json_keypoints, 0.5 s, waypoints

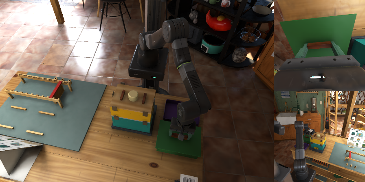R 656 268 962, 0 0 -100, -1 -100 0, 80. Base. Camera 1162 173 1893, -62 -15 -77, -22 98 -1
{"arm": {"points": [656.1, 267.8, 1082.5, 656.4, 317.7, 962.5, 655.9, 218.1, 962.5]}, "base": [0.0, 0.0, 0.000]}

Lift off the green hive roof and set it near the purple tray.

{"arm": {"points": [654.6, 267.2, 1068.5, 655.2, 325.1, 948.5, 654.5, 209.5, 948.4]}, "base": [0.1, -0.1, 0.000]}
